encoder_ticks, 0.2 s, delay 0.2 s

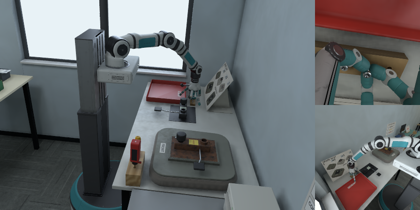R joints -40 81 54 0 45 -3, 571 435 17, 0 0 -100, 72 69 0, 2, tips 0 -9 132, 106 -35 135, 6 6 133, -6 7 132, -104 -34 137. Torso joints 826. Base. Camera 393 -1548 948, -4 89 -45, 100 8 5
1589,2973,2657,2046,2560,2012,2,0,-9,132,106,-35,135,6,6,133,-6,7,132,-104,-34,137,826,0,0,2048

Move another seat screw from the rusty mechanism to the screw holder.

1589,2976,2655,2045,2561,2012,4,0,-10,132,106,-35,135,6,7,133,-6,8,132,-105,-34,137,826,0,0,2048
